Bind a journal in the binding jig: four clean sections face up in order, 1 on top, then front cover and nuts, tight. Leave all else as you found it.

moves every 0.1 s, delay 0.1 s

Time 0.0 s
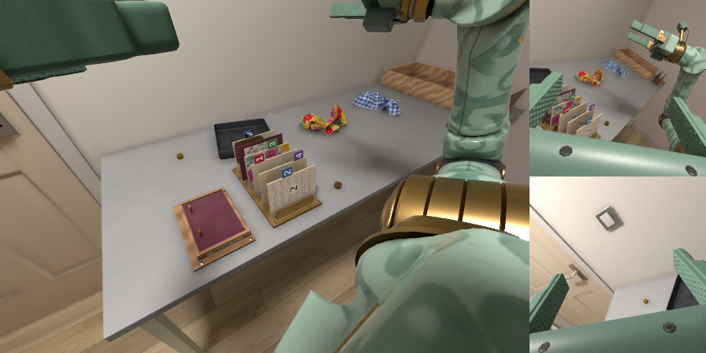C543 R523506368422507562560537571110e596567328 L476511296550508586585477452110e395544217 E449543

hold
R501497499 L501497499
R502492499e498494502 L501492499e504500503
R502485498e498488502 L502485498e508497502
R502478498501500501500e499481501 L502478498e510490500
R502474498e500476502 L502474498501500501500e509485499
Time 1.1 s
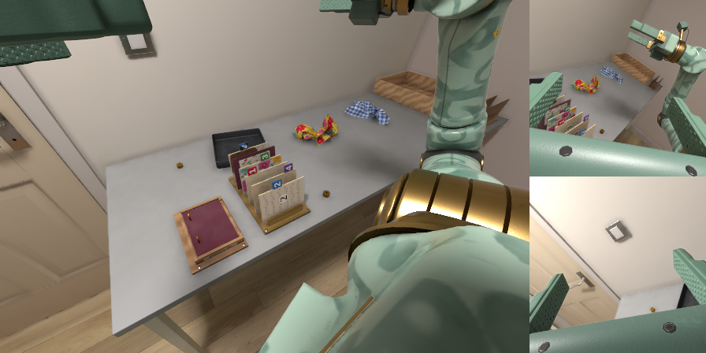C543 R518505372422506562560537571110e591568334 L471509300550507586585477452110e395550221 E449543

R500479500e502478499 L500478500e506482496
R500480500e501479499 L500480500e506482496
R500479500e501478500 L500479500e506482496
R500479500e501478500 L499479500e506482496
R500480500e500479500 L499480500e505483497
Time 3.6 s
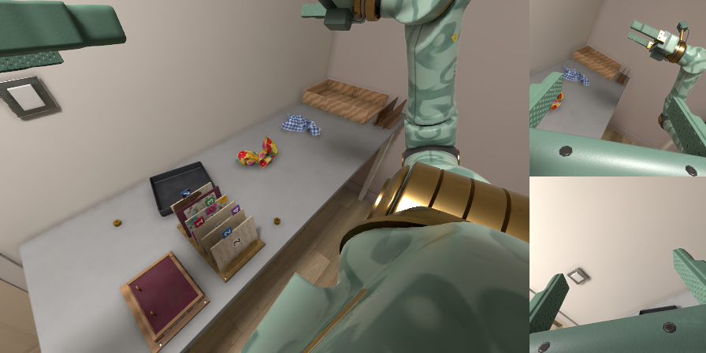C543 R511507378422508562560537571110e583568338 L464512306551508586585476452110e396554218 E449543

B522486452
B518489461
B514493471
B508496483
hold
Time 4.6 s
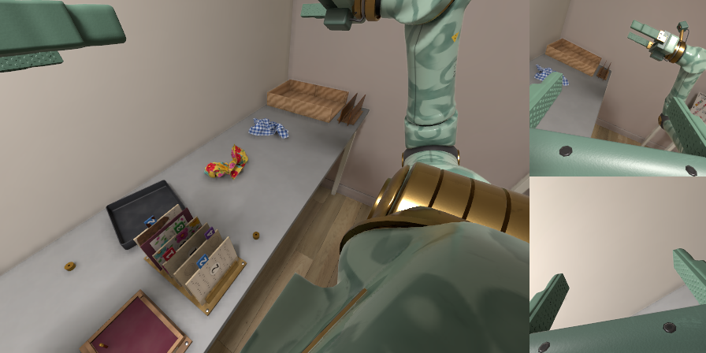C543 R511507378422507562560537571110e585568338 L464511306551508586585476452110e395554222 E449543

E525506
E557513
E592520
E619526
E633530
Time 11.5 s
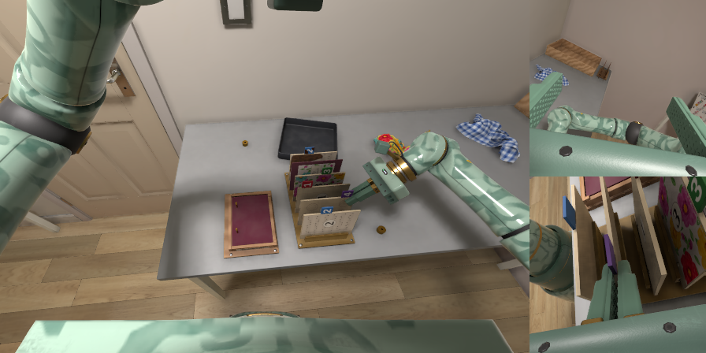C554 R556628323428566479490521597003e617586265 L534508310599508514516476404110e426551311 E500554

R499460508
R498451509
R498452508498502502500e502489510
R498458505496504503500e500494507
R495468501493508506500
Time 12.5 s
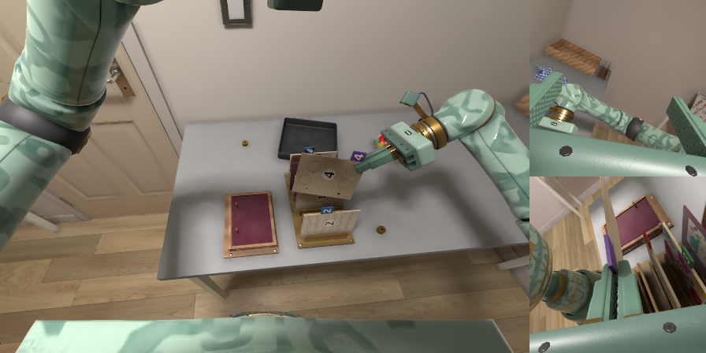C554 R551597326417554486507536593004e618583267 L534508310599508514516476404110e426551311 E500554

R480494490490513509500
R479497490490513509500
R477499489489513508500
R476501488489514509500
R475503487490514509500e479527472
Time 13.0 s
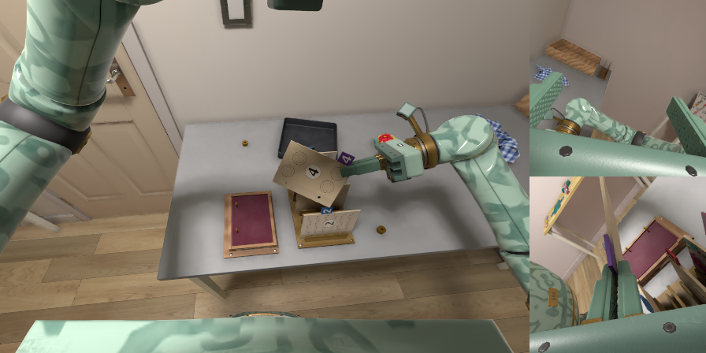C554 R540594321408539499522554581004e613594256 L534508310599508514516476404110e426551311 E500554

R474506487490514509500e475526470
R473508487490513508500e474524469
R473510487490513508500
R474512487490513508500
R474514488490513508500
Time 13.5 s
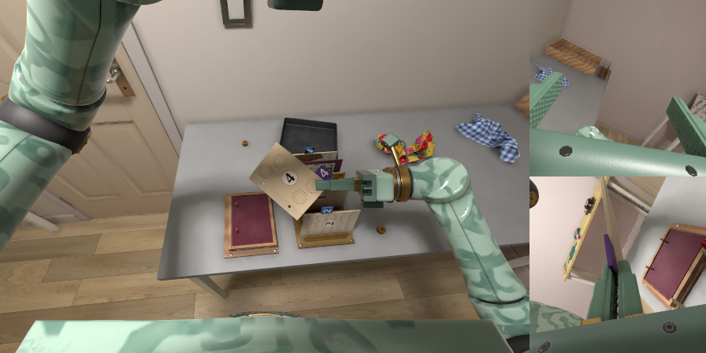C554 R526597315405525517530572563004e601607241 L534508310599508514516476404110e426551311 E500554

R475516488489513509500
R476518489490514509500
R477520490490514508500
R478522491490513508500
R479524492490513508500e459500464
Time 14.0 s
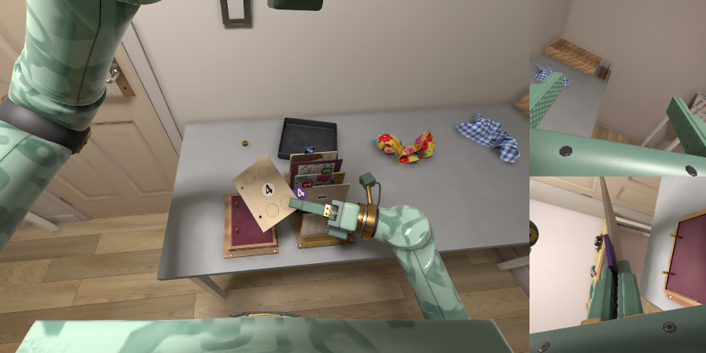C554 R513605309408515537531586540004e583613221 L534508310599508514516476404110e426551311 E500554

R482525493490513508500e458497466
R484527494489514508500
R487528496490513508500
R489532499490513508500
R492533501490513508500e474493486
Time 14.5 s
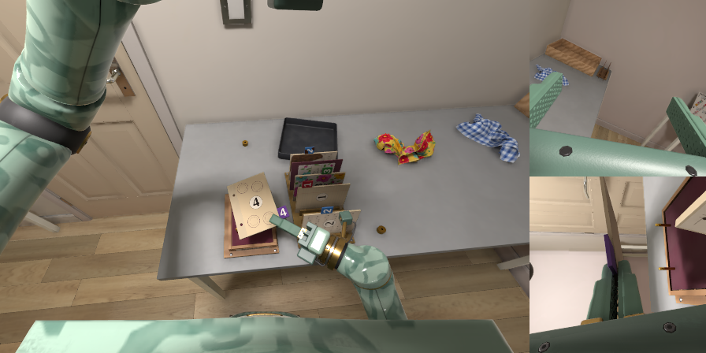C554 R504619306418511556524596517004e563611204 L534508310599508514516476404110e426551311 E500554

R495528501492510506500e488496493
R497522501495507504500e495498498
R499513501
R500507501499502501500
hold
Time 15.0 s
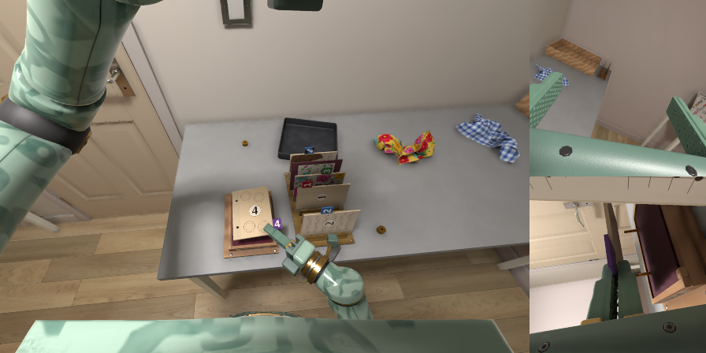C554 R501632307426510567516599502004e555609201 L534508310599508514516476404110e426551311 E500554

R500501500
hold
hold
hold
R497500500
R495501500501501500500e502501501
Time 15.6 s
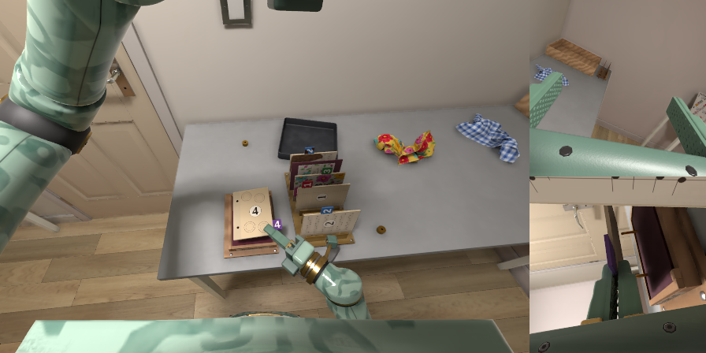C554 R501633307427510567515599502004e555609201 L534508310599508514516476404110e426551311 E500554

R496502500e506502502
R499502500e507502502
R500502500
R501503499
R500504499500500498500
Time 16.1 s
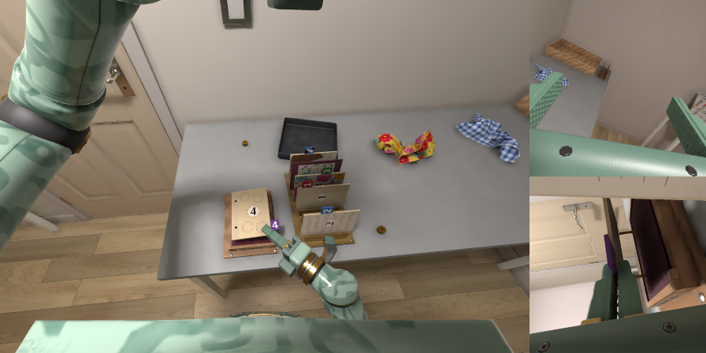C554 R500634307427510568515599502004e557610202 L534508310599508515516476404110e426551311 E500554

R500505500500500496500
R499505500501500495500
R499505500501500495500
R499506499500500495500
R499505499500500495500
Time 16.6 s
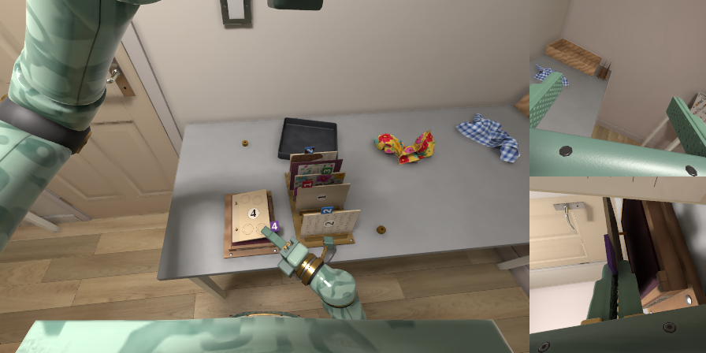C554 R499637307428514568523597503004e557610202 L534508310599508514516476404110e426551311 E500554

hold
R500500500
hold
hold
R500500500500500500517
hold
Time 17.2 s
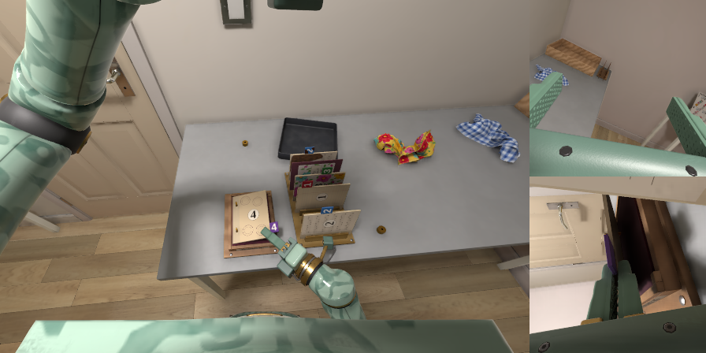C554 R499638307429517568526596503004e557610202 L534508310599508514516476404110e426551311 E500554

hold
hold
R502499497
R506499493
R512500488
R517499484
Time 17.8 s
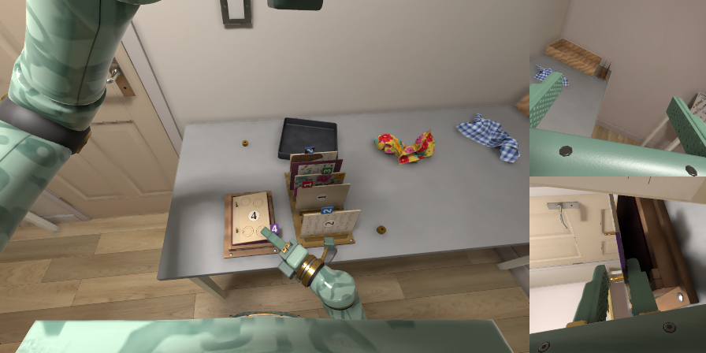C554 R500638306429517568526596503021e558609201 L534508310599508514516476404110e426551311 E500554

R516495485502498499505
R509486492504495497500
R504477497506491495500
R505468501508487493500
R509466503509485492500
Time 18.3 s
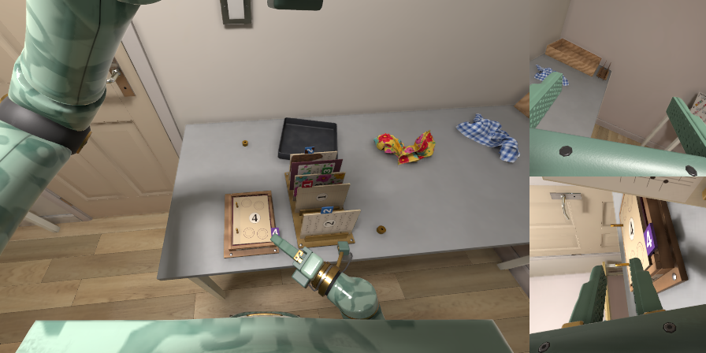C554 R506633300425517564530595509026e567607197 L534508310599508514516476404110e426551311 E500554

R513466507510485492500
R517469510510485492500e538504533
R520471513510484492500e539502538
R523473516510484492500
R526476519510485492500
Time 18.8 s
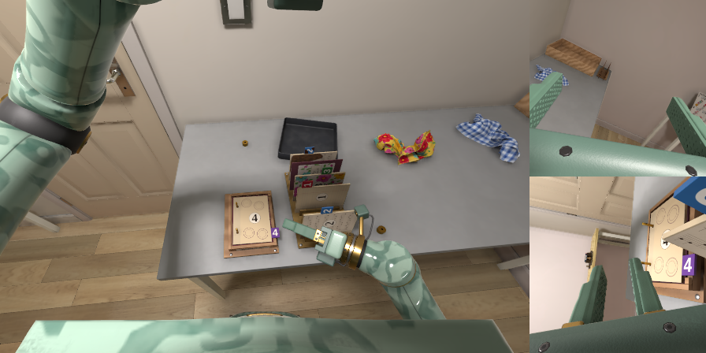C554 R514617304413520545538586534026e587609211 L534508310599508515516476404110e426551311 E500554

R529479521510485493500
R530482522510485493500
R531485524510485492500
R532487525510485492500
R532490525510485492500
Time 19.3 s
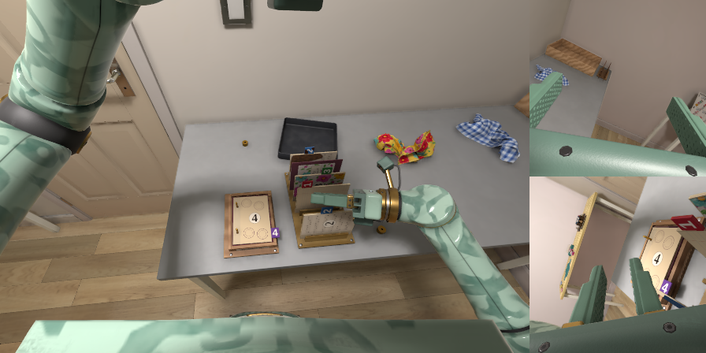C554 R529607315407527524536572559026e606603235 L534508310599508515516476404110e426551311 E500554

R532493525510486492500
R531495525510486492500
R531498526511485492500
R530501525511485492500
R528503524510486492500
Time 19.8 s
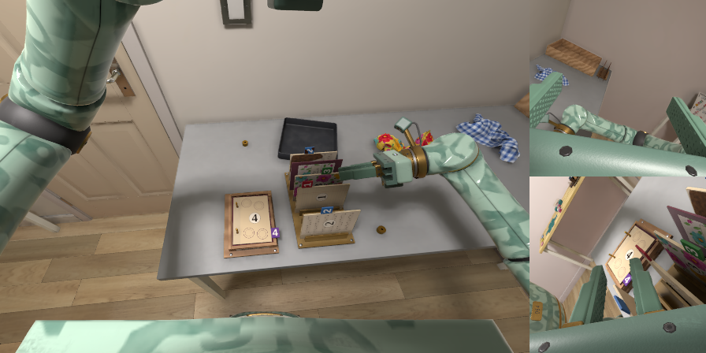C554 R546604329408539504527555579026e616591257 L534508310599508515516476404110e426551311 E500554

R525505522510486491500
R522508520510485491500
R520511518511485491500
R516513516510486492500
R512516513510486492500
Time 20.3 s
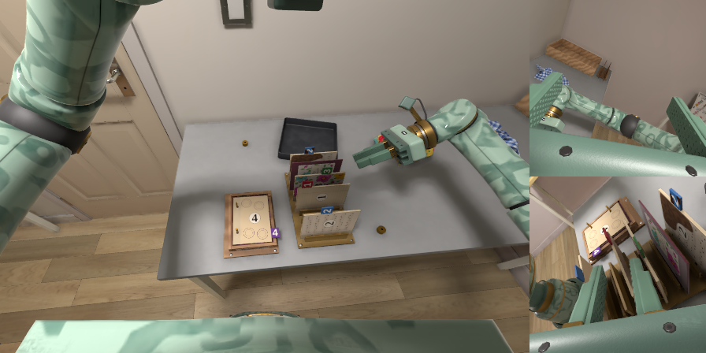C554 R560608340416553488510537592026e616579275 L534508310599508515516476404110e426551311 E500554

R507519510510486492500
R503521507509488492500
R499520504507491494500
R498515501504495497500
R498508500
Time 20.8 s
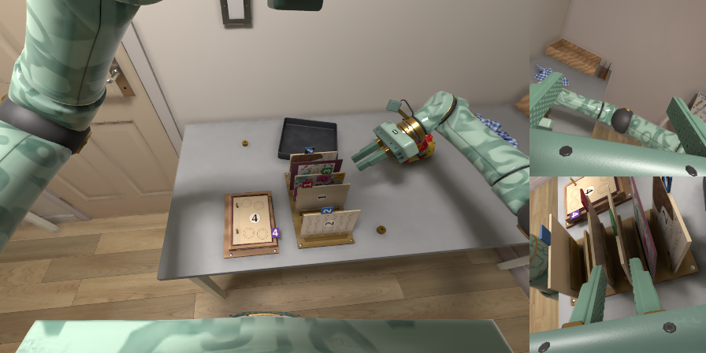C554 R564618345427565479492522597026e611574285 L534508310599508515516476404110e426551311 E500554

R500503500500500499500
hold
hold
R499499499
hold
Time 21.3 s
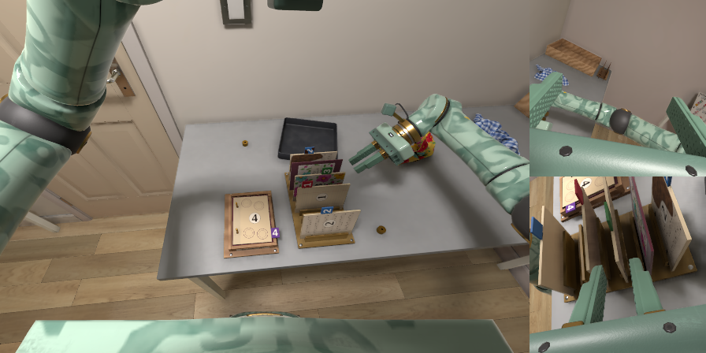C554 R563620345428566479491521597026e610575285 L534508310599508514516476404110e426551311 E500554

hold
hold
R492508497
R484516494
R481518494501500500500
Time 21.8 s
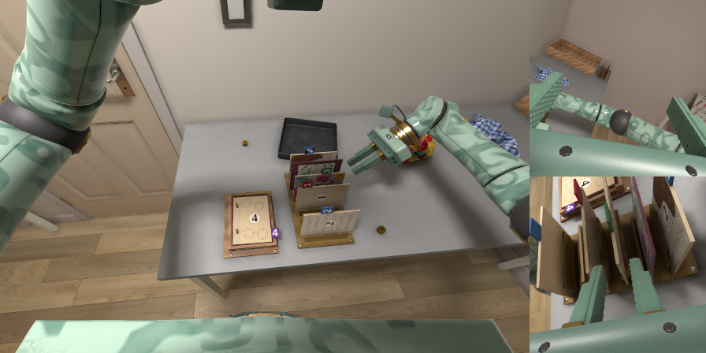C554 R561622344428566478491521597026e609575285 L534508310599508514516476404110e426551311 E500554

R484515495501500499496
R488511496
R492507497500500500496
R496503499
R499501499500500500496
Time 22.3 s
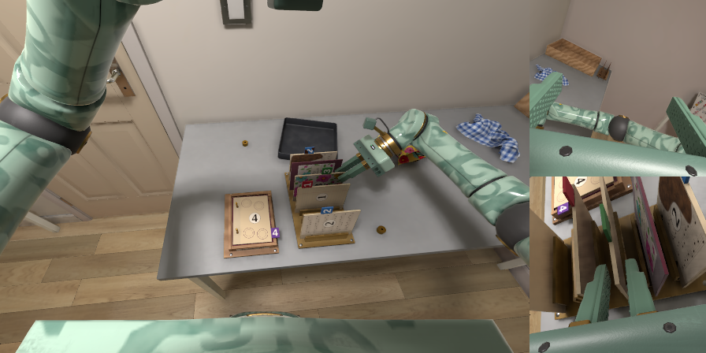C554 R554628343429567479491521597018e607580284 L534508310599508514516476404110e426551311 E500554

hold
R500500499500500500496
hold
R500499500500500500497
R500499500
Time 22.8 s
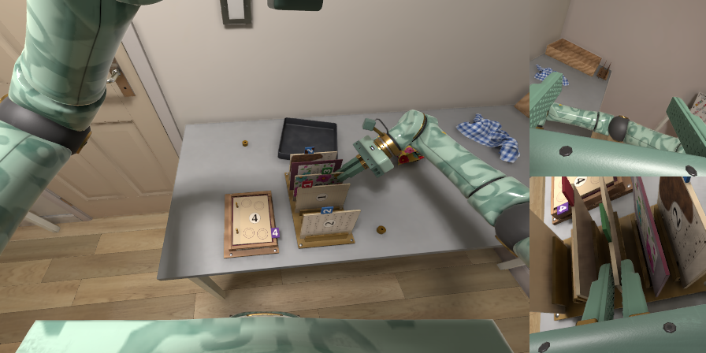C554 R554629342429567479491521597004e607581283 L534508310599508514516476404110e426551311 E500554

R500499500500500500497
hold
R500497500e498503499
R500487502500500500506
R499474505
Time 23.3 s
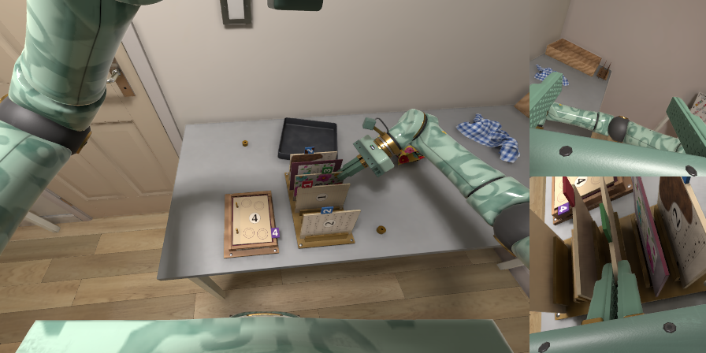C554 R554628343429567479491521597003e606581284 L534508310599508514516476404110e426551311 E500554

R499459508
R499450509
R499448509499501501500
R498451507498503502500
R496461503495506505500
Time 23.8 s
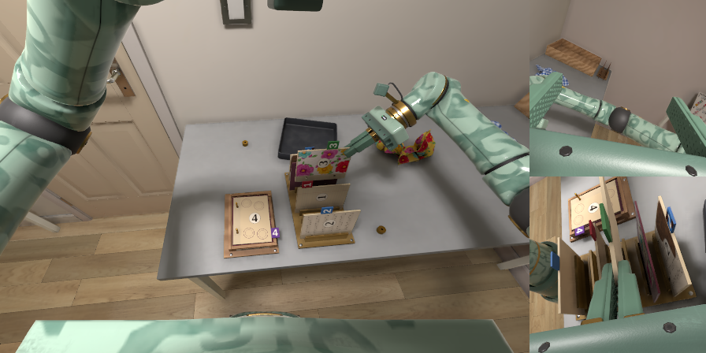C554 R554605347428567479492522597004e609573287 L534508310599508514516476404110e426551311 E500554

R494471498492510508500
R491480493490513509500
R488484490489514509500e503520484
R485486487489513509500e501524481
R483488485490513509500
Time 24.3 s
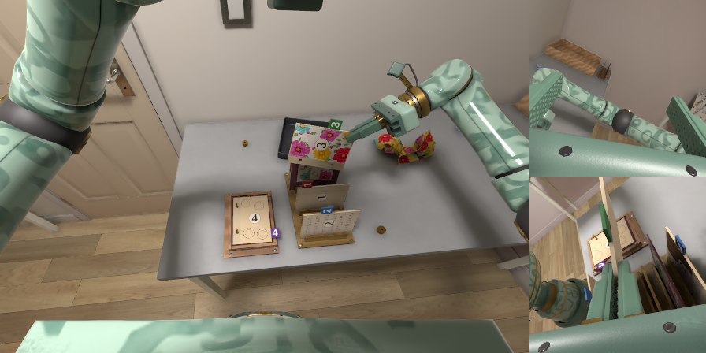C554 R549592345417554487508536593004e611575284 L534508310599508514516476404110e426551311 E500554

R481491482490514509500
R479494480489514509500
R477497479489513509500
R475499478489513509500
R474502477489514509500
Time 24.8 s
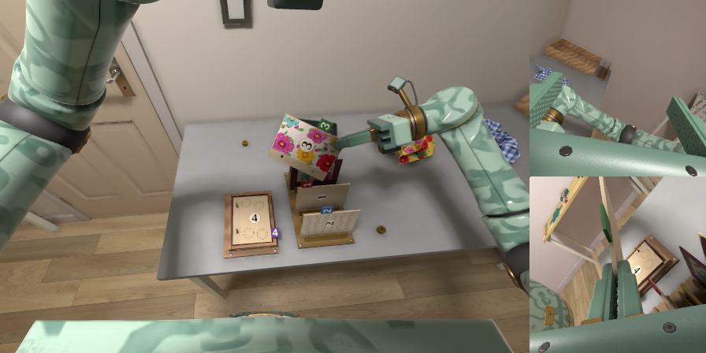C554 R538589336408538500523555580004e610589271 L534508310599508514516476404110e426551311 E500554

R474504476489514509500e484531464
R473506476489514509500e480530462
R473509476489514509500e478528460
R473512476490513509500e476525458
R473515476490513509500
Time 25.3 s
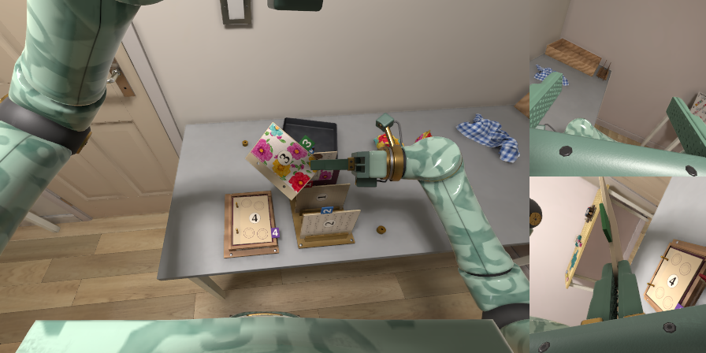C554 R524592323405524519531573561004e602604252 L534508310599508514516476404110e426551311 E500554

R474517478489513509500
R475519479489514509500
R477521480490514509500
R478524481490514509500
R479527483489514508500
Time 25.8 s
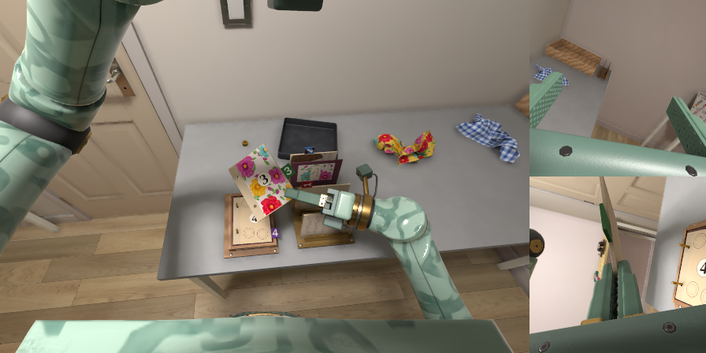C554 R511601312409514539530587538004e586613228 L534508310599508514516476404110e426551311 E500554

R481530486489514508500
R484533489489514508500
R487536491490514509500
R490539495490513509500e464491473
R492540498491512508500
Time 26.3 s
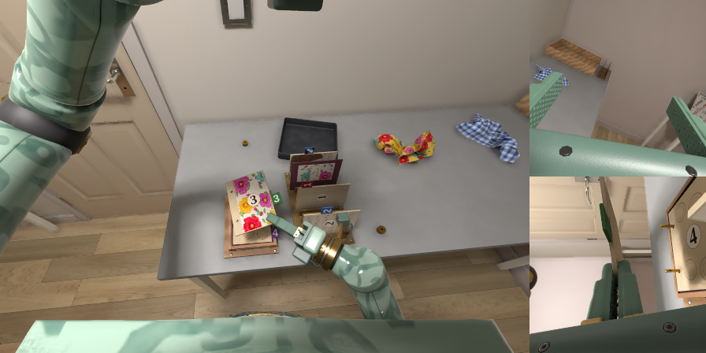C554 R502618306420509559521597514004e567611205 L534508310599508514516476404110e426551311 E500554

R495534500493509505500
R498525501495506503500
R500515501
R500508500499501501500
R500503500500501500500
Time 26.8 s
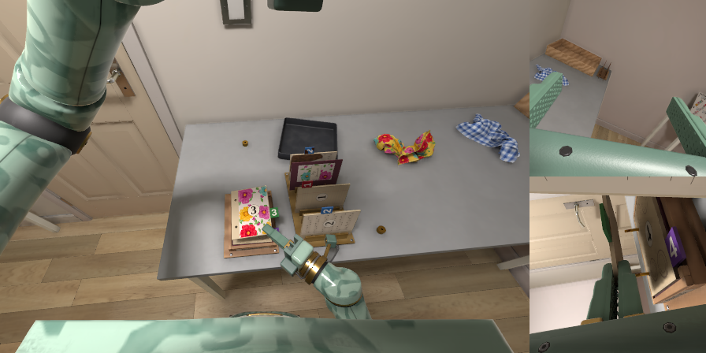C554 R500632307427510567515599502004e556609201 L534508310599508514516476404110e426551311 E500554

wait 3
R500500500
hold
R499502499
R499503499
hold
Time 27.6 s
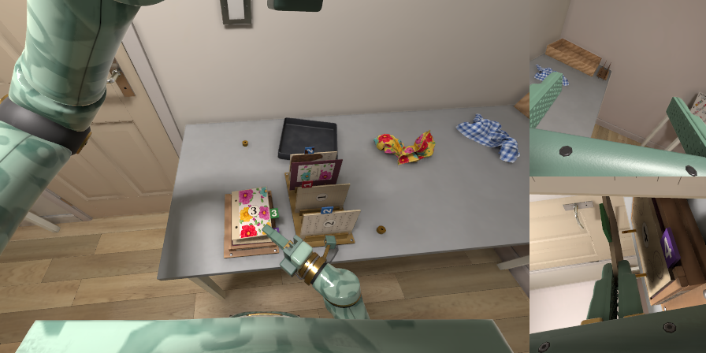C554 R500633307427510568515599502004e556609201 L534508310599508514516476404110e426551311 E500554

R500502500500501500500
R500503500
R500504500500500499500
R500504500501500498500
R500504499501500497500
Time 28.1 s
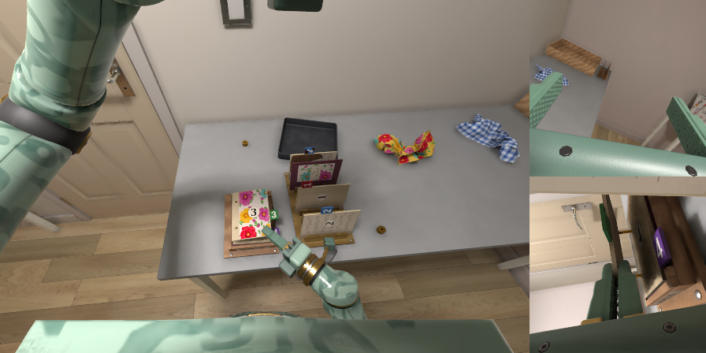C554 R500635307428510568516599502004e555609201 L534508310599508514516476404110e426551311 E500554

R499504499500500496500
R499504500500500496500
R499504500500500496500
R500504500
R500502499500500499500
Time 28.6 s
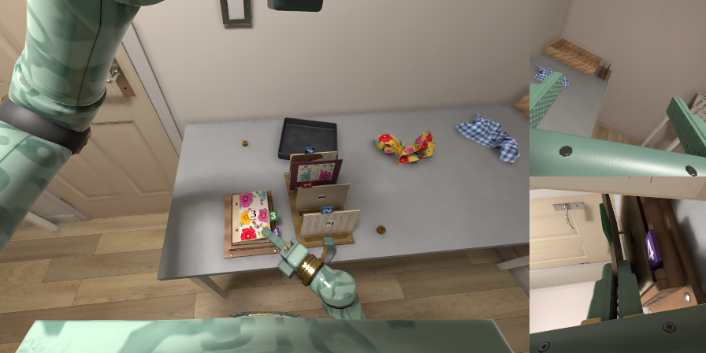C554 R500637307428515568522597503004e555609201 L534508310599508514516476404110e426551311 E500554

hold
hold
R500499500
R500499500500500500515
hold
hold
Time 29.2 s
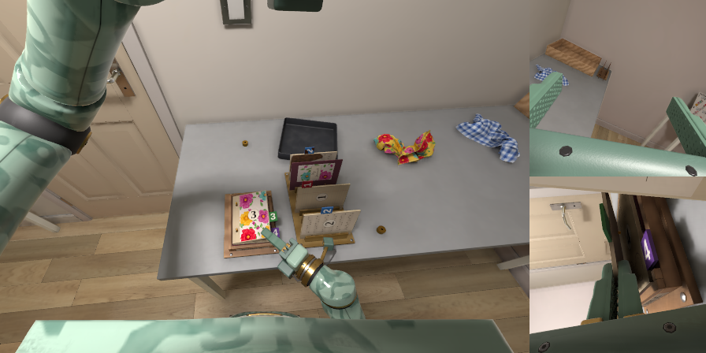C554 R499637307429516568523597502016e555609201 L534508310599508514516476404110e426551311 E500554

hold
R502500498
R506500494
R512499488
R517499484
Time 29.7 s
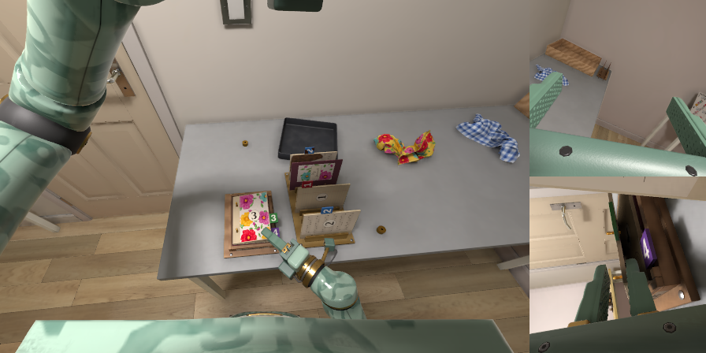C554 R501638306429516568523597502019e556609200 L534508310599508514516476404110e426551311 E500554

R516496484502498499507
R509490490504495497500
R505482496506491495500
R505475498508487493500
R509473499510485492500
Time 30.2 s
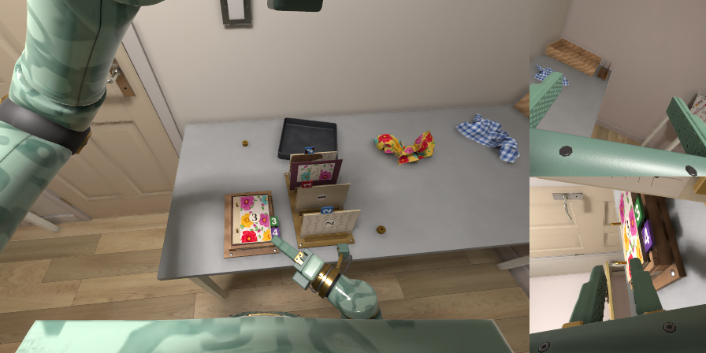C554 R507634300425515564527596509026e565607196 L534508310599508514516476404110e426551311 E500554

R513473500510485492500e537503518
R517475502510485492500e537502521
R521476503511485492500
R523479505511485492500
R526479506510485492500
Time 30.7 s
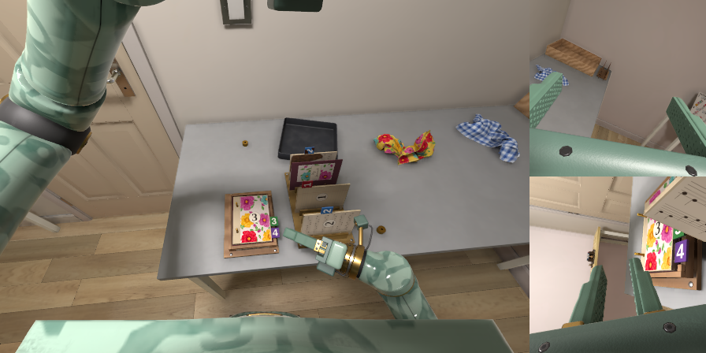C554 R514621300413518545535587533026e585608206 L534508310599508515516476404110e426551311 E500554

R528482507510485492500
R530484508510485492500
R531486509510485492500
R532488510510485491500
R533489510511485492500
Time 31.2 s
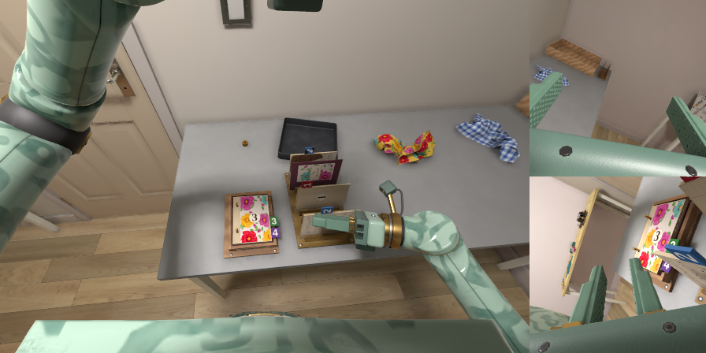C554 R529612304407526524535574558026e606603222 L534508310599508515516476404110e426551311 E500554

R533492510510485492500
R532494510510485492500
R532496510510485491500
R531498510510486492500e516481525
R529500510510486492500
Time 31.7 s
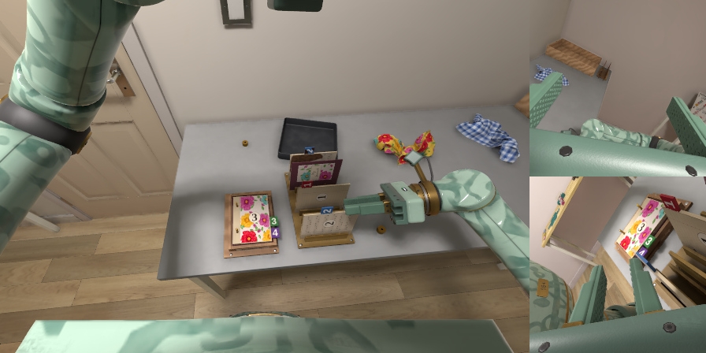C554 R547609309408538504527556579026e620591238 L534508310599508515516476404110e426551311 E500554

R527502509510485492500
R525504508511485491500
R522506507511485491500
R519508506510486491500
R515511505510486491500
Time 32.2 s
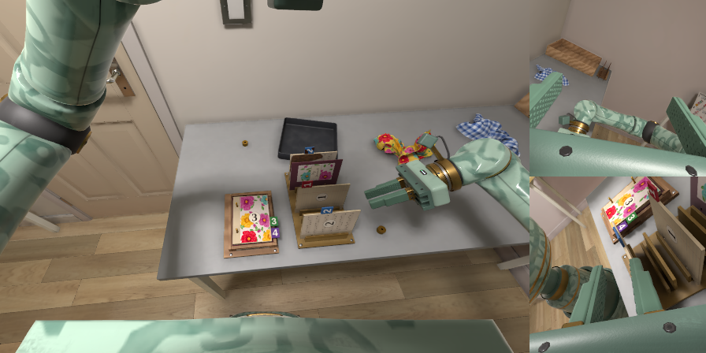C554 R561611314416552488510537592026e626581250 L534508310599508515516476404110e426551311 E500554

R510514503510485491500
R506516502509487492500
R502516501506491494500
R499512499504495497500
R499506499
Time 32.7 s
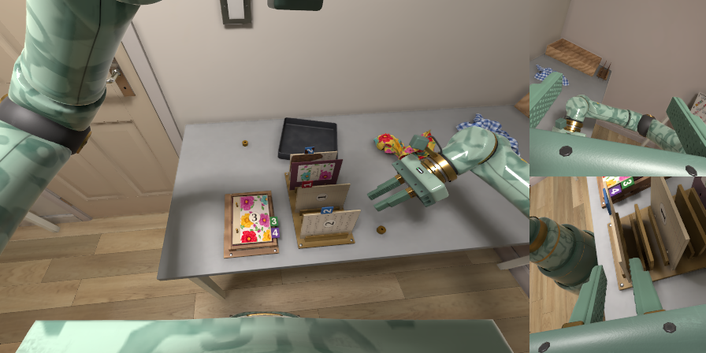C554 R566618315428566479492522597026e626578257 L534508310599508515516476404110e426551311 E500554

hold
hold
R499500500
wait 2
R491508497
R482516494
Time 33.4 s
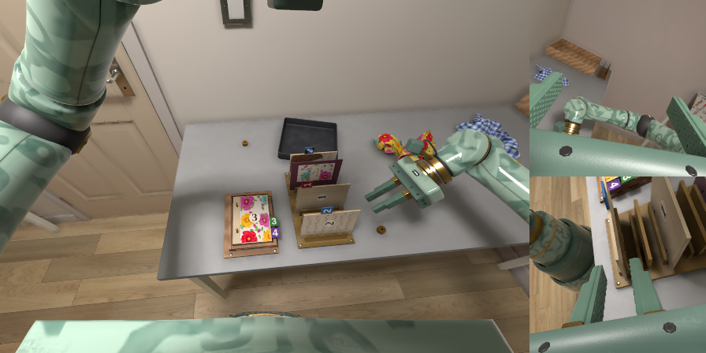C554 R566620315428567479491521597026e626578257 L534508310599508514516476404110e426551311 E500554

R479518493
R483514495500500500496
R488511496
R492508497
hold
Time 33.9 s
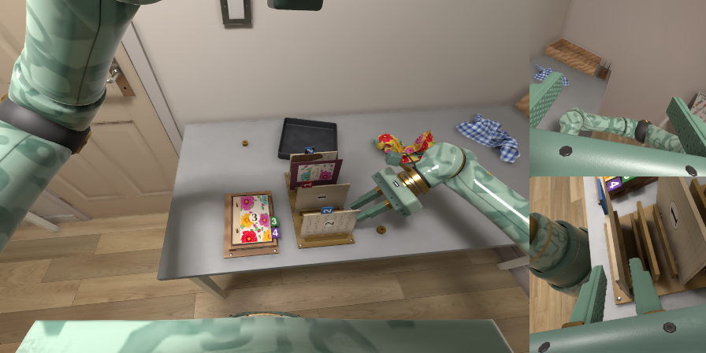C554 R558627313428567479491521597026e622584257 L534508310599508514516476404110e426551311 E500554

hold
R500499500500500500496
hold
R500500500500500500496
hold
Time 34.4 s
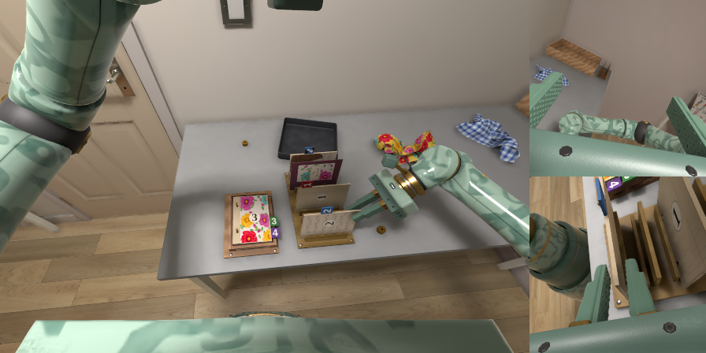C554 R557628313428566479491521597018e622584257 L534508310599508514516476404110e426551311 E500554

R500500500500500500496
hold
R499499499500500500497
hold
R500499500500500500497
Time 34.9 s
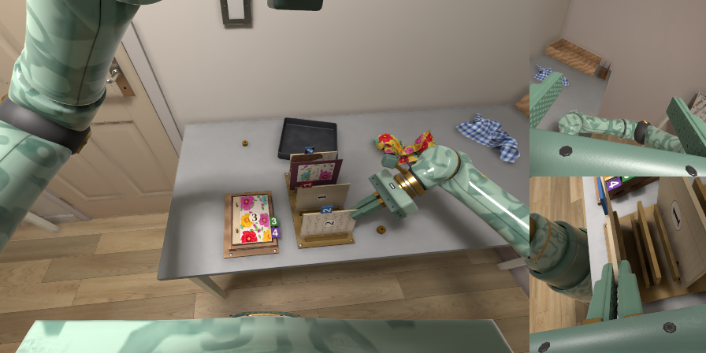C554 R557628313428566479490521597004e622584257 L534508310599508514516476404110e426551311 E500554

hold
hold
R500493501500500500506
R500481503e501497503
R499468506e502494506
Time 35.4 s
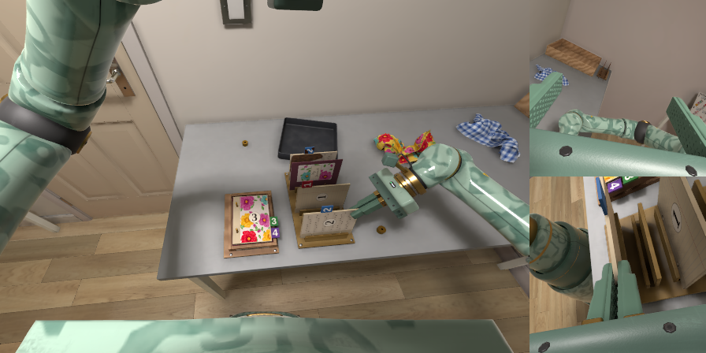C554 R557626313428566478491521597003e622584257 L534508310599508514516476404110e426551311 E500554

R498458507499501501500
R497458507497503503500
R496469504494507505500
R493481500492511507500
R490488498490513509500
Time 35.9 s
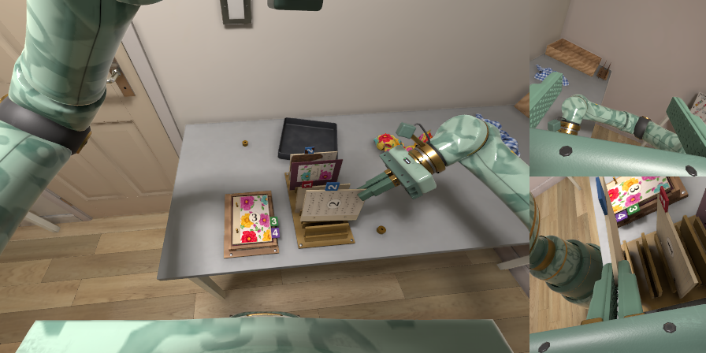C554 R555609316424562481497527596004e623580260 L534508310599508514516476404110e426551311 E500554

R487491497490513509500
R484493496490514509500
R481495495490514509500e489520482
R479497494490514509500e487522481
R477499494489514509500e485522480
